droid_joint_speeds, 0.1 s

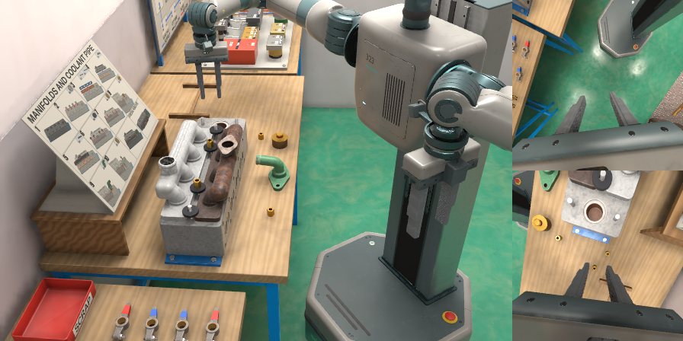R joints 98 92 -91 126 -86 95 -29, 386 -505 150, 0 1 -100, 90 -44 0, 40. L joints 140 79 -109 134 -63 105 -35, 354 402 289, 0 0 -100, -100 2 0, 58. Torso joints 616. Base. Camera 955 901 970, -36 -71 -60, -88 48 -4

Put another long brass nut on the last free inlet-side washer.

[-0.42, 0.06, -0.36, -0.09, -0.39, -0.65, -0.36, 0.69, -0.01, -0.01, -0.01, -0.01, -0.01, -0.01, -0.01, 0.55, 0.000, 0.000, 0.000, 0.00]
